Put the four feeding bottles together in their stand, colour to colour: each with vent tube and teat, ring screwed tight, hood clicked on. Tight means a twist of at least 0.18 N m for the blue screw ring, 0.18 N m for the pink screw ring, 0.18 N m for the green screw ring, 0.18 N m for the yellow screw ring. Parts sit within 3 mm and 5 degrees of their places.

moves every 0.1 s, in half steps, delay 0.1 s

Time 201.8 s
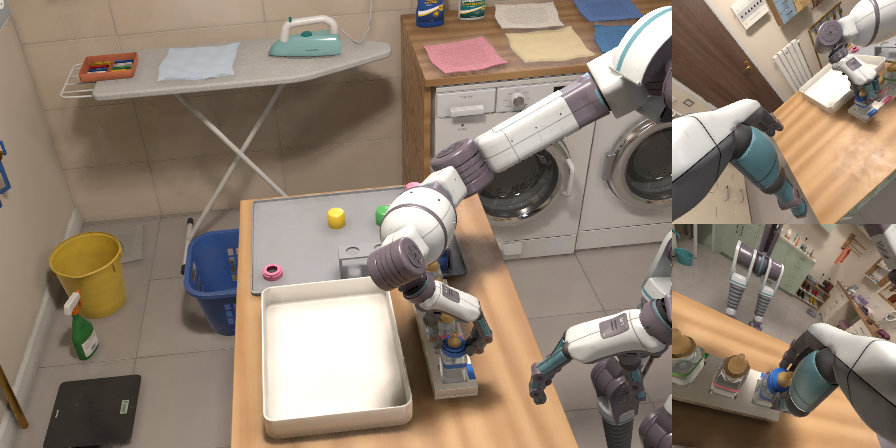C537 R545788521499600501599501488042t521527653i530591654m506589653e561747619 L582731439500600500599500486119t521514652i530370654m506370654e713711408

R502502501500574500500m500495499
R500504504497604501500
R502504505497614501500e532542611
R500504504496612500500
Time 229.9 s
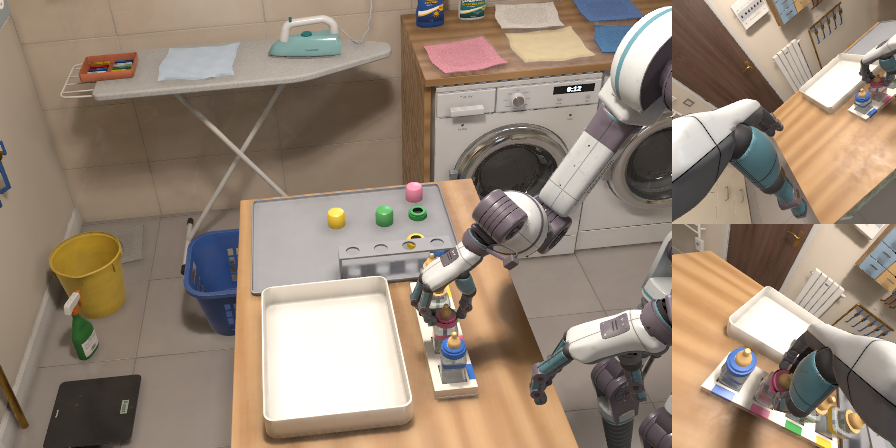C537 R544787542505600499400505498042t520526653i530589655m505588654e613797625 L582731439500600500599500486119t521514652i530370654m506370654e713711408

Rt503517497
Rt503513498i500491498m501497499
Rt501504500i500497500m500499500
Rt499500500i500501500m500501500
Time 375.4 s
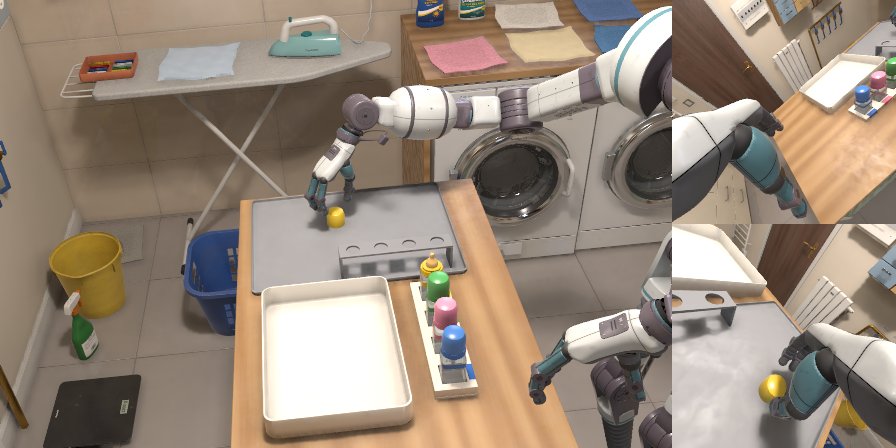C537 R485800668501600501416501445060t521518653i534598655m509599655e614760706 L582730439500600500599500486119t521514652i530370654m506370654e713711408

R500504500
R498522499
R498540499
R498548499
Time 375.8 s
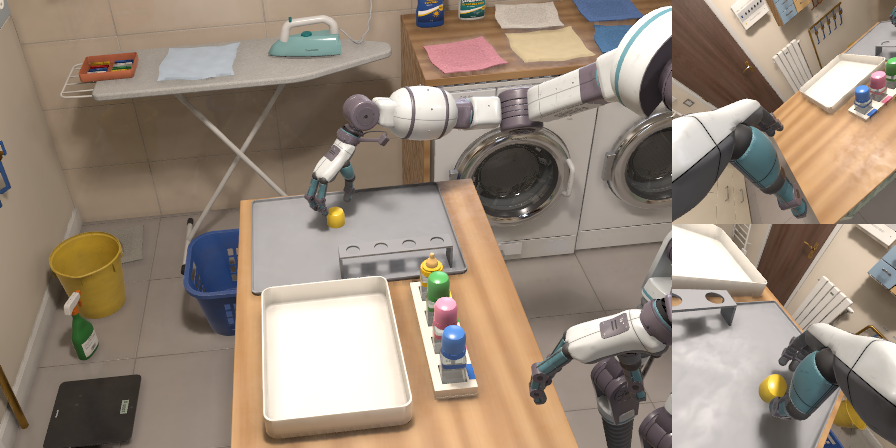C537 R485803668501600501417502445060t521518653i534598655m509599655e614761705 L582731439500600500599500486119t521514652i530370654m506370654e713711408

R500542500
R500528500
R500512500
R500502500
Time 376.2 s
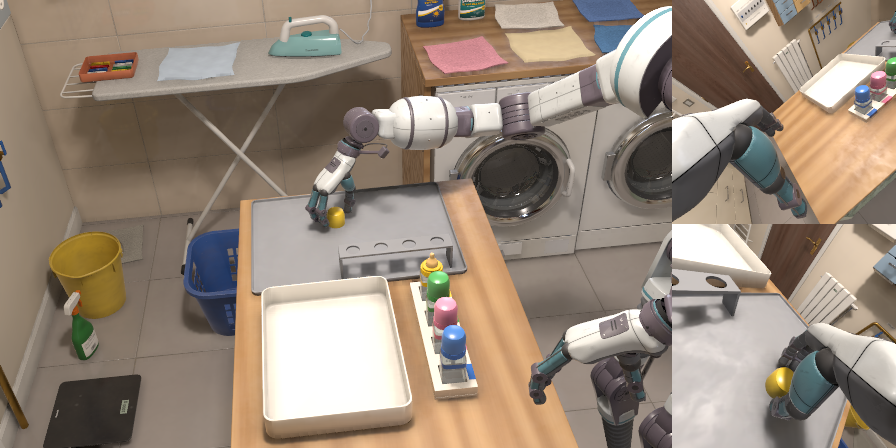C537 R485810668501600501416502445060t521518653i534598655m509599655e615763703 L582731439500600500599500486119t521514652i530370654m506370654e713711408

R500500500500498500500t500502500i500498500m500498500
Rt500506500i500494500m500495500
Rt500509500i500491500m500491500
Rt500511500i500489500m500490500
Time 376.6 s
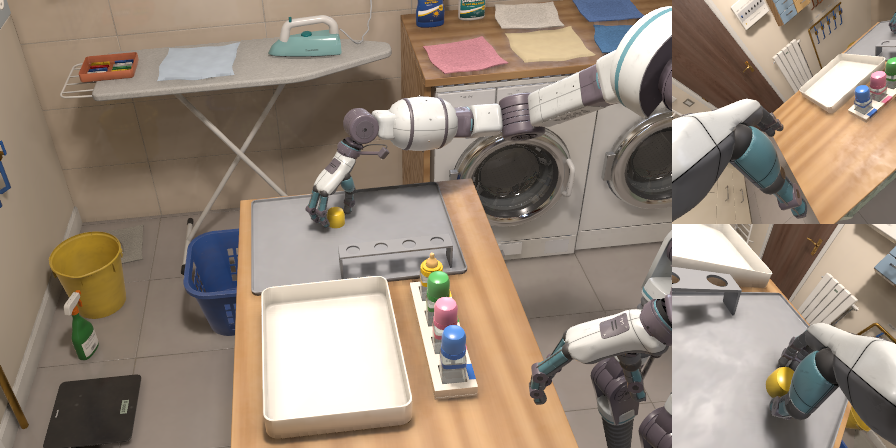C537 R485810668501600501417502444053t521521653i534594655m509595655e615763703 L582731439500600500599500486119t521514652i530370654m506370654e713711408

Rt500511500i500494500m500489500
Rt500498500i500499500m500495500
Rt501505499i499496499m500498499
Rt502517496i498490498m500494497
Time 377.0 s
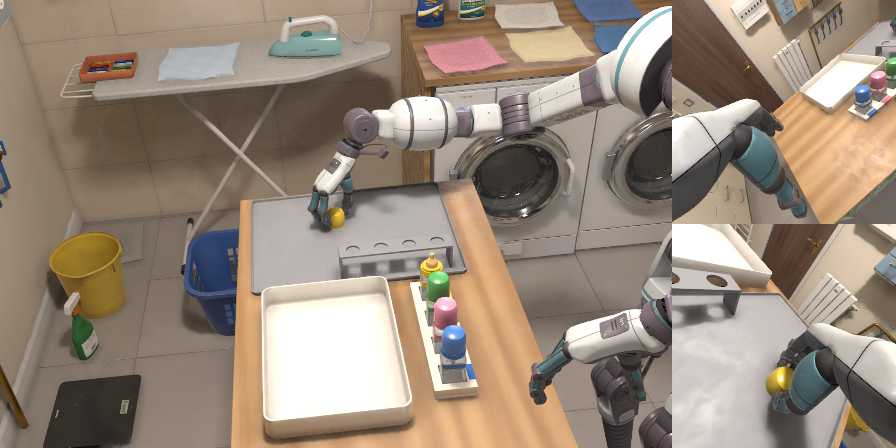C537 R485810668501600501417502444043t521525654i534588655m509588655e615763703 L582731439500600500599500486119t521514652i530370654m506370654e713711408

Rt502523495i499489498m500493497
Rm500492497
R500498500t502522495i499487497m500490497
R500482500t502522495
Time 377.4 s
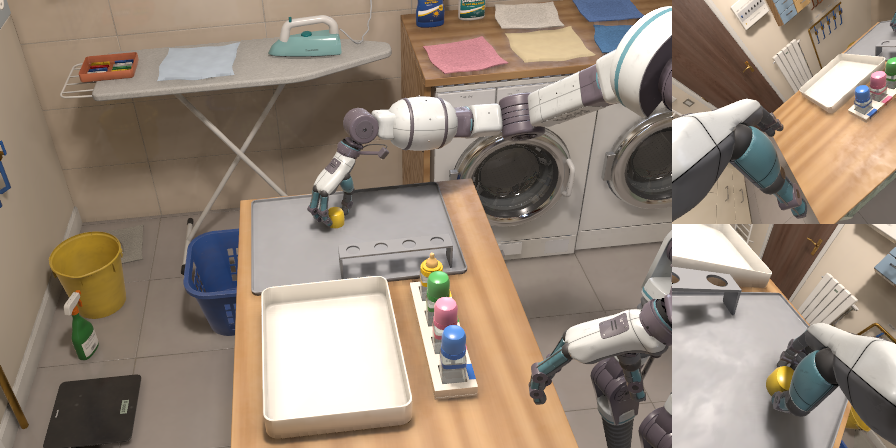C537 R485810668501600501417502444040t521527653i535587655m509588654e615763703 L582731439500600500599500486119t521514652i530370654m506370654e713711408

R500464500t502523495m500489497
R500456500t502524494i498487497
R502464501
R500478500t502525494i498486497
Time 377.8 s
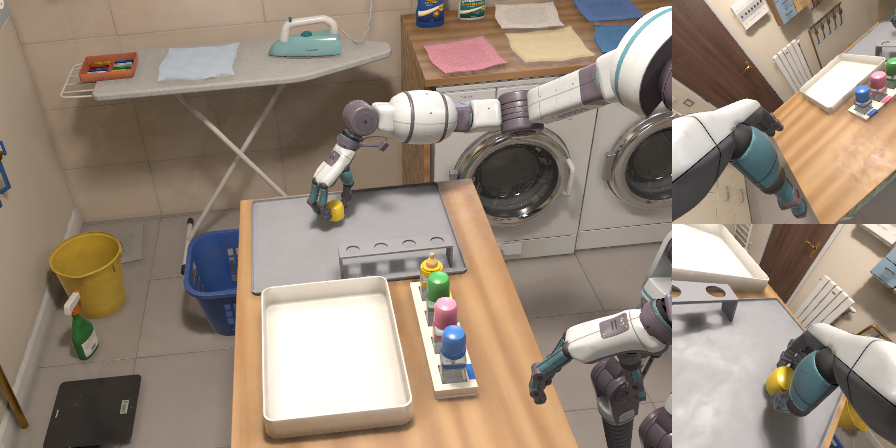C537 R485802668501600501417501444039t521527653i535587655m509587654e614761705 L582731439500600500599500486119t521514652i530370654m506370654e713711408

Rm499488496
Rt503526493
hold
R503498497t503527493i497485496
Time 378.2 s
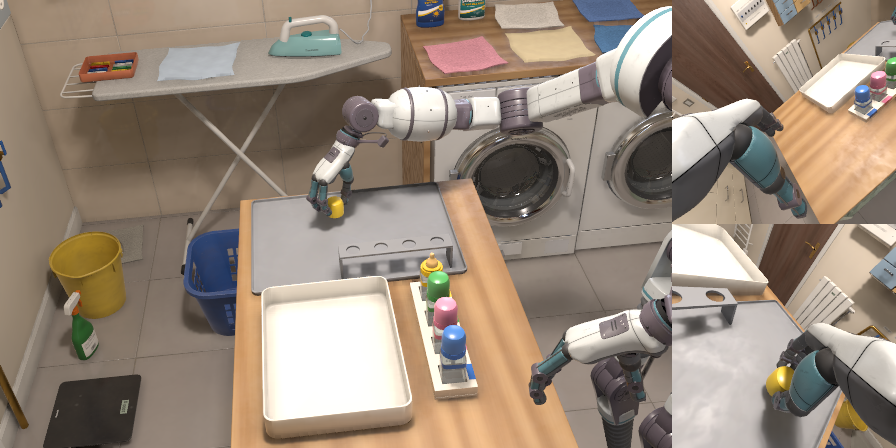C537 R485801668501600501417502444039t521528653i535587655m508587654e614760705 L582731439500600500599500486119t521514652i530370654m506370654e713711408

R514486480t503528493m500487496
R529474458i498484496e516508502
R544466435500498500500t503529492
R555466423500496500500
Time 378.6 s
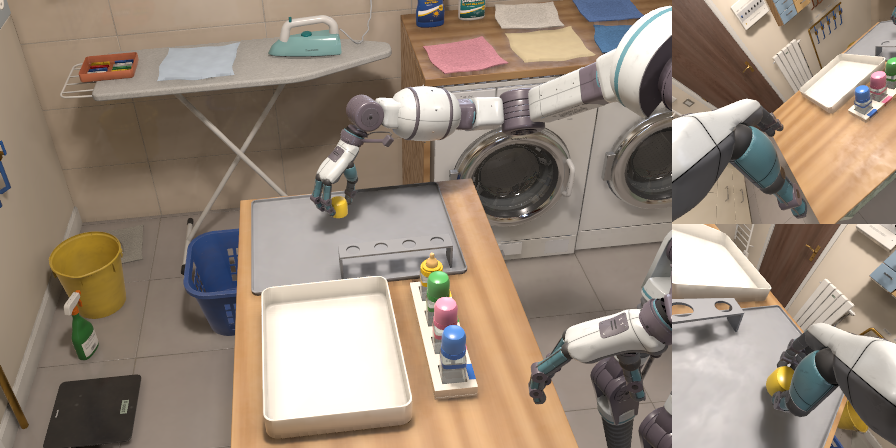C537 R491797660501600501417501444039t521528653i535587655m509587654e616761706 L582730439500600500599500486119t521514652i530370654m506370654e713711408

R557462417498496499500m500486496
R558462415498496499500
R558462415498496499500
R559464413499496497500
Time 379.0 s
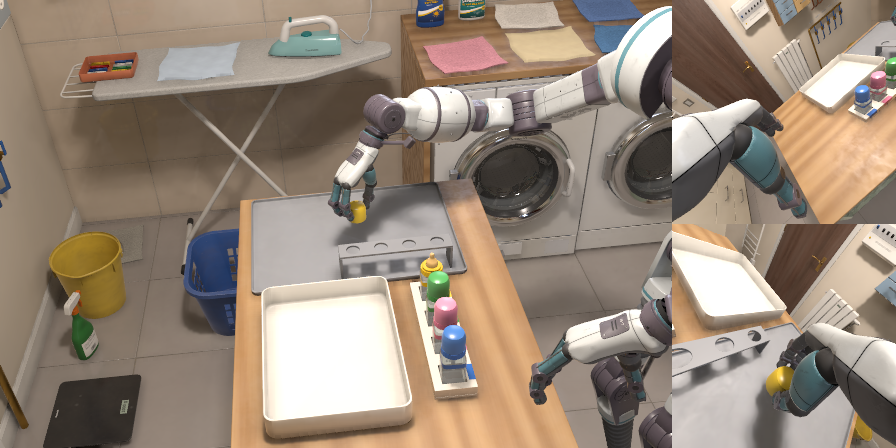C537 R503789642500600501419501442039t521528653i535587655m509587655e620763707 L582731439500600500599500486119t521514652i530370654m506370654e713711408

R559464413499496497500e496512488
R556462415501494498500e493514484
R556462415
R556460415498496499500
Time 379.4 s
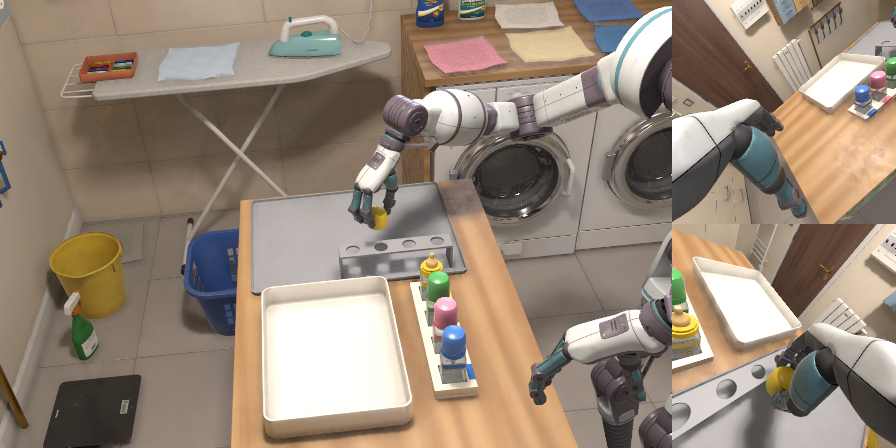C537 R515781624501600501420501439039t521528653i535587655m509587655e619765704 L582730439500600500599500486119t521514652i530370654m506370654e713711408

R558464415498496499500
R558464415499494497500
R558462415499494497500
R556464416e469516463
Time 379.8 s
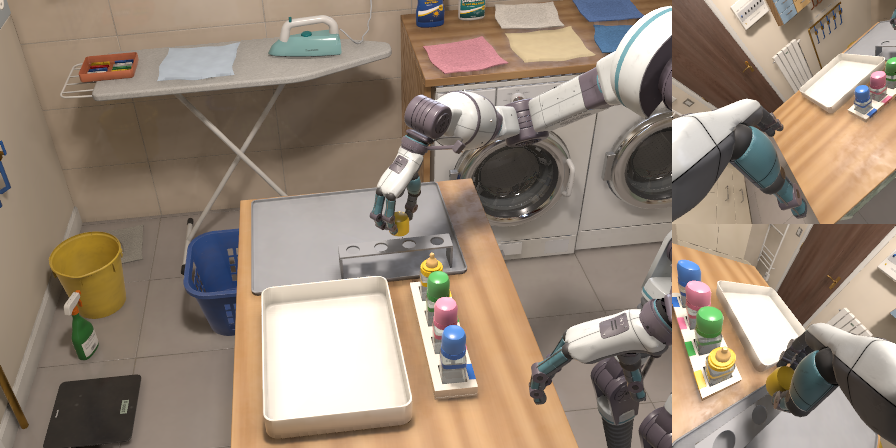C537 R528773606501600501423501437039t521528653i535587655m509587655e614767699 L582730439500600500599500486119t521514652i530370654m506370654e713711408

R558468415498496499500e470520454
R556478416498494499500t504529492i497484496m499486495e471522453
R547512428
R536548445499496497500
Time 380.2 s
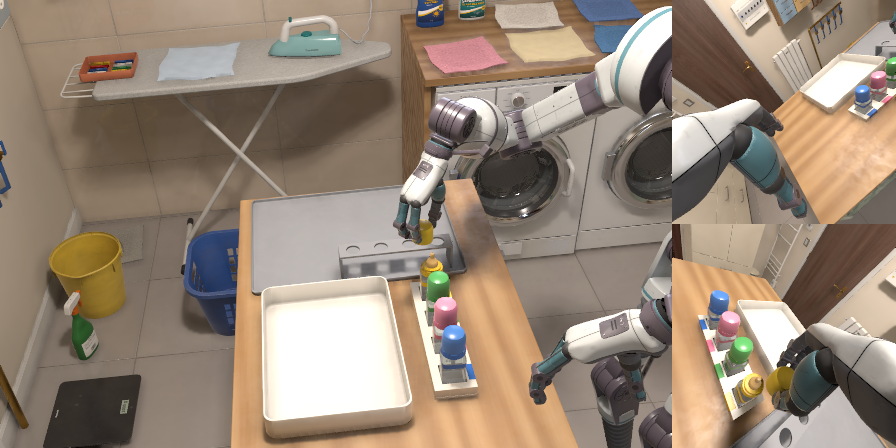C537 R539770589501600500424501435039t521528653i534587655m508587654e609772690 L582731439500600500599500486119t521514652i530370654m506370654e713711408

R520558471
R505548491
R499530502
hold
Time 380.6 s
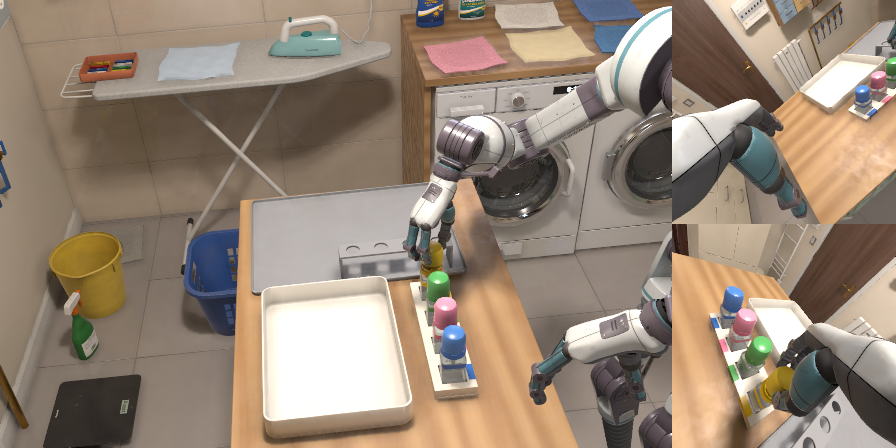C537 R541779585502600500425501434039t521528653i534587655m508587654e613775689 L582731439500600500599500486119t521514652i530370654m506370654e713711408

hold
hold
R502510501499500502500
R502520501
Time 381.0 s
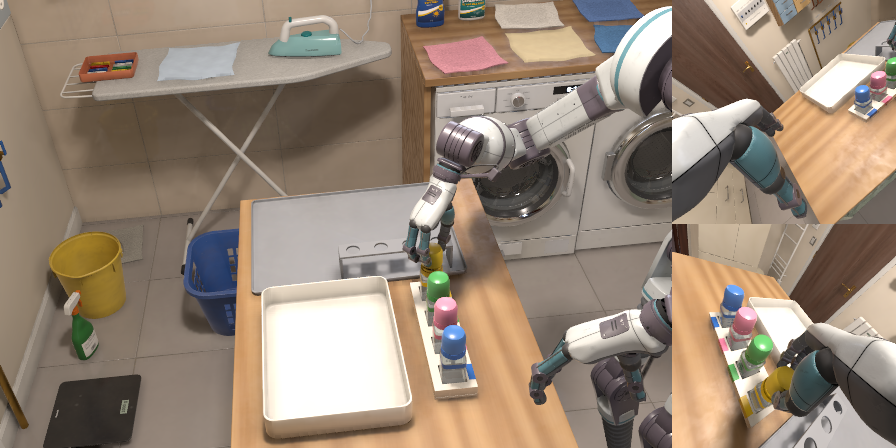C537 R541780585501600500425501434039t521528653i534587655m508587654e614775689 L582731439500600500599500486119t521514652i530370654m506370654e713711408

R502524501
R500520500
R499518502
R499516502
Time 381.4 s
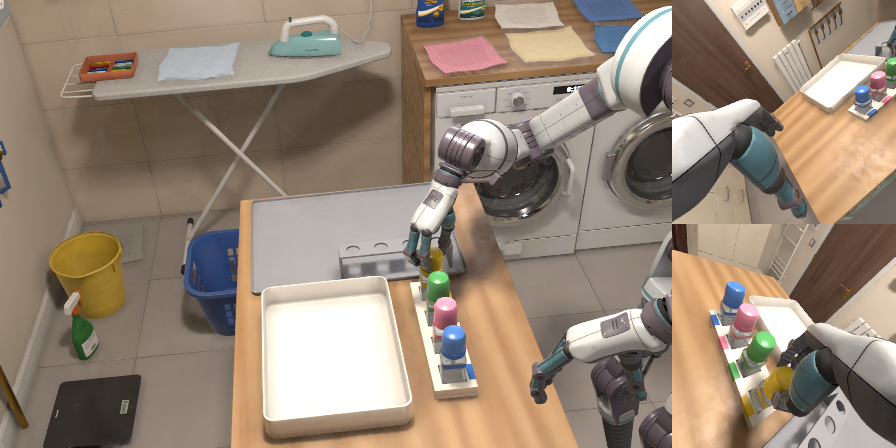C537 R542783585500600499425500434039t521528653i534587655m508587654e617776690 L582731439500600500599500486119t521514652i530370654m506370654e713711408

hold
hold
R500500500498500499500
R500492500497500497500
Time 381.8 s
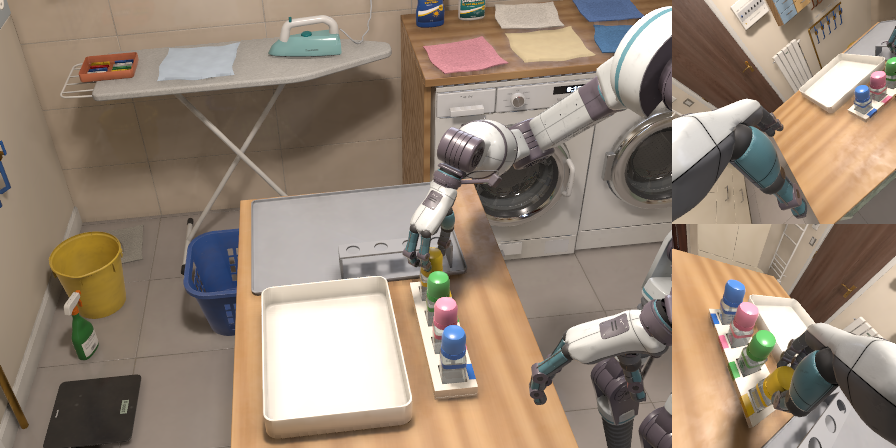C537 R541783585501600499425500434039t522528653i534587655m508587654e616776690 L582731439500600500599500486119t521514652i530370654m506370654e713711408

R500492500
hold
R500498500
hold
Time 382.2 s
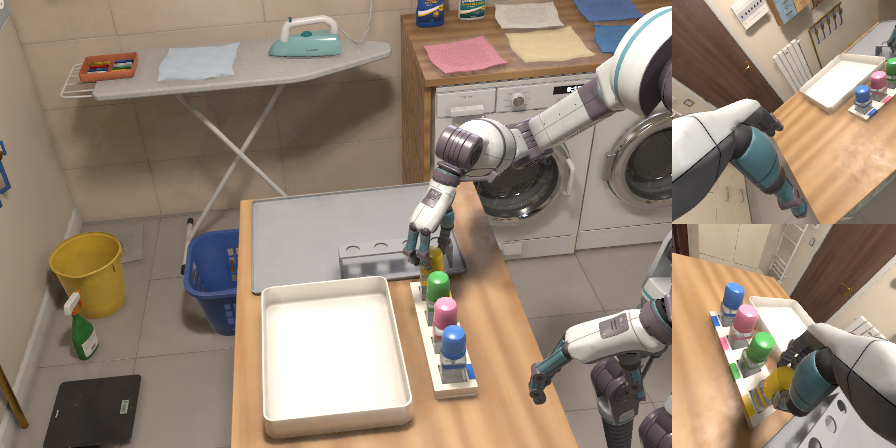C537 R541782585502600498425500434039t522528653i534587655m508587654e616776690 L582730439500600500599500486119t521514652i530370654m506370654e713711408

hold
hold
R500506500
R500510500502500501500t502523495i498487497m501490497
R500508500t500508499i499496499m500497499
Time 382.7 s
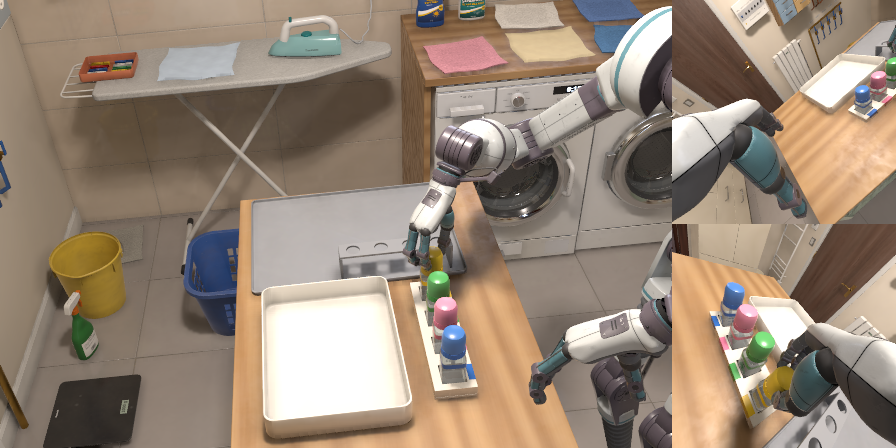C537 R541783585502600498425501434039t522528653i534587655m508587654e616776690 L582731439500600500599500486119t521514652i530370654m506370654e713711408

Rt500499500i500501500m499500500
Rm499501500
Ri500501500
Rt501500500i500501500m501501500
Rt500497500i500503500m501503500
Rt500494500i500507500m501507500
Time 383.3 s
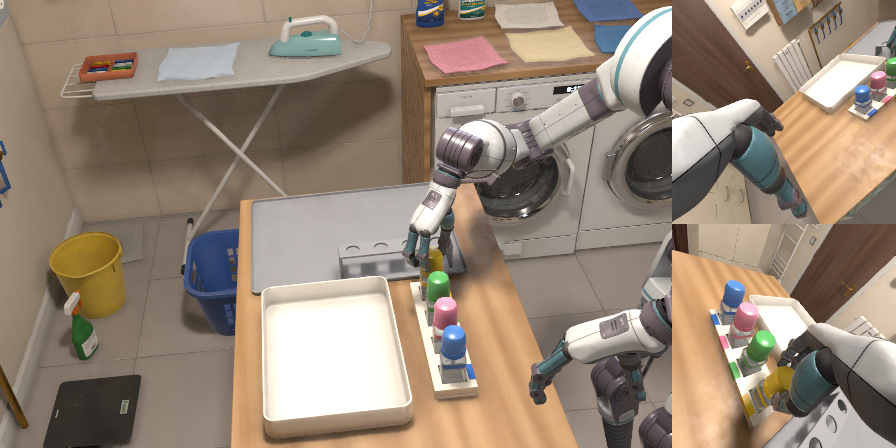C537 R541783585502600499425501434043t522525653i534590655m508589654e616776690 L582731439500600500599500486119t521514652i530370654m506370654e713711408

Rt500493500i499508500m501509500
Rt500496500i499504500m501505500
Rt500499500m500501500
Rt500501500m500499500
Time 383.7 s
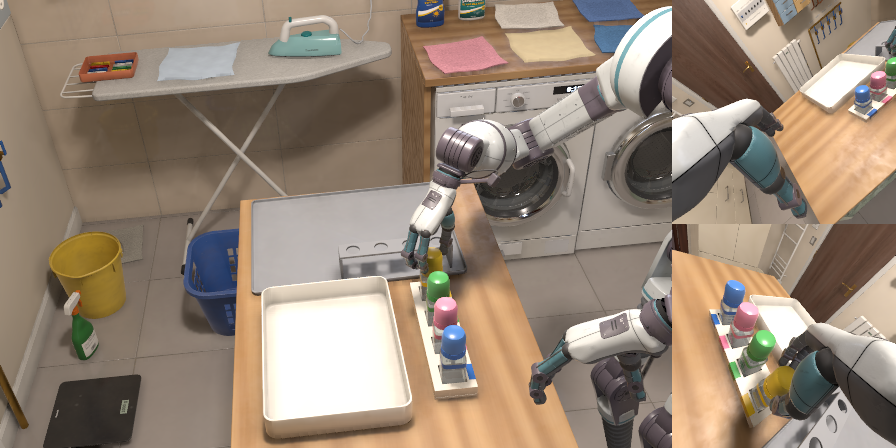C537 R541783585502600499425501434056t521519653i533596655m509596655e616776690 L582731439500600500599500486119t521514652i530370654m506370654e713711408

R500498500t500499500i500501500m500501500
R500478500t500498500i500502500
R501458503m500502500
R501442513
R501436526
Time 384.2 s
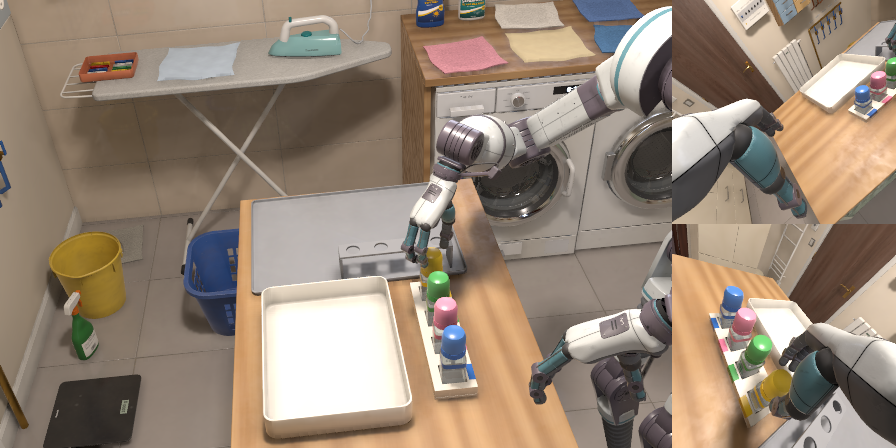C537 R542776586502600499425500434060t521518653i534598655m509598655e613774690 L582731439500600500599500486119t521514652i530370654m506370654e713711408

R498436549499500497500e490470526
R498440566e500466539
R499442575501500498500e506462545
R500446573
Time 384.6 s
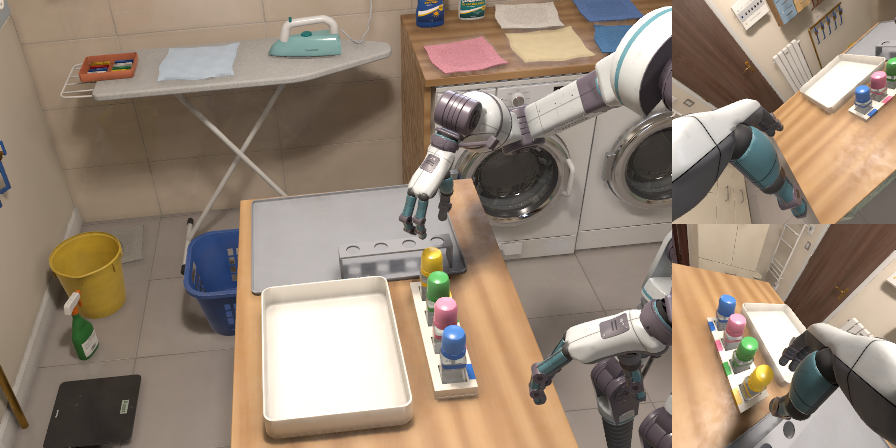C537 R541763598503600498425501434060t521518653i533598655m509598655e613767698 L582731439500600500599500486119t521514652i530370654m506370654e713711408

R499454559
R499468542
R498484521
hold
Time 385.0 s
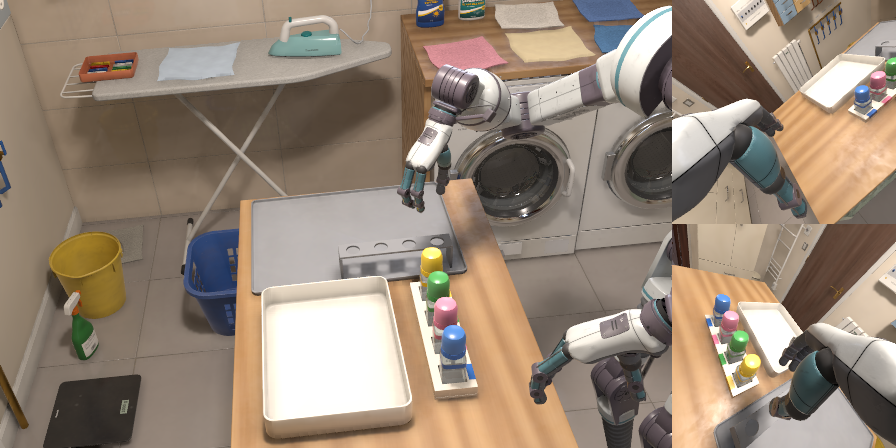C537 R541755608503600498425501434060t521518653i533598655m509598655e614762704 L582731439500600500599500486119t521514652i530370654m506370654e713711408

R500500500
hold
hold
R500500500
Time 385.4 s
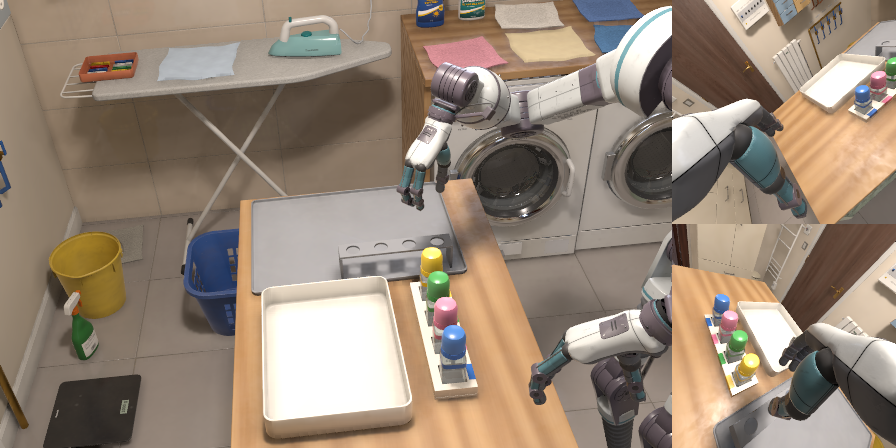C537 R541755608503600499425501434060t521518653i533598655m509598655e614762704 L582731439500600500599500486119t521514652i530370654m506370654e713711408

hold
hold
hold
hold
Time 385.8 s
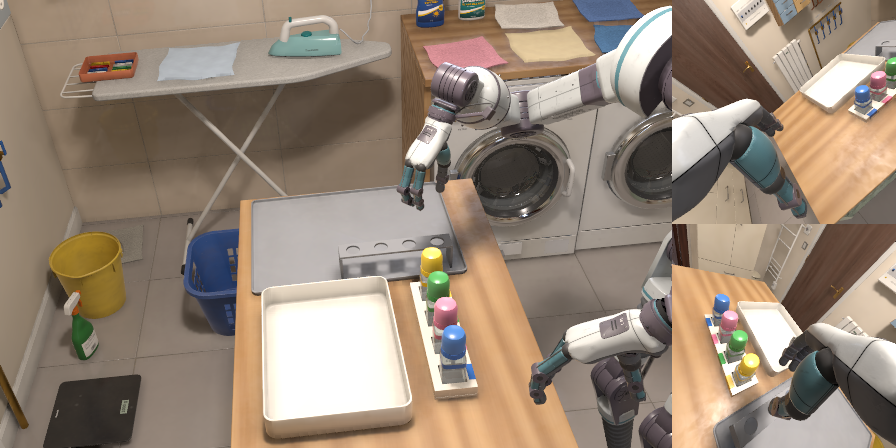C537 R541755608503600499425501434060t521518653i533598655m509598655e614762704 L582731439500600500599500486119t521514652i530370654m506370654e713711408

hold
hold
hold
hold
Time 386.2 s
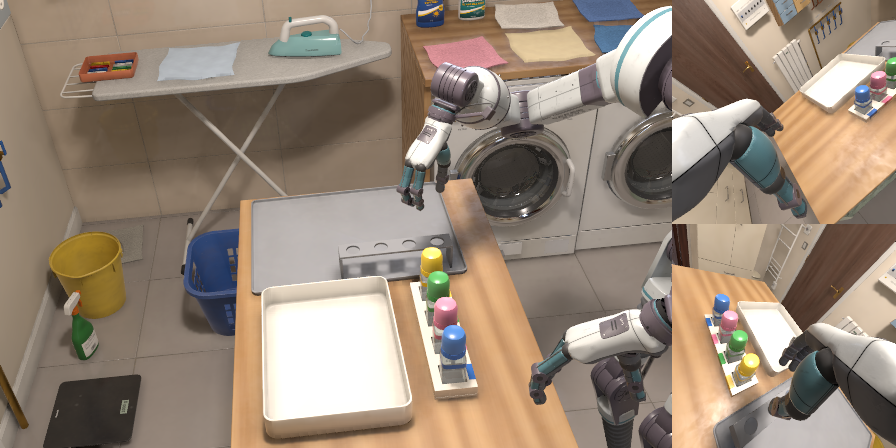C537 R541755608503600499425501434060t521518653i533598655m509598655e614762704 L582731439500600500599500486119t521514652i530370654m506370654e713711408

done
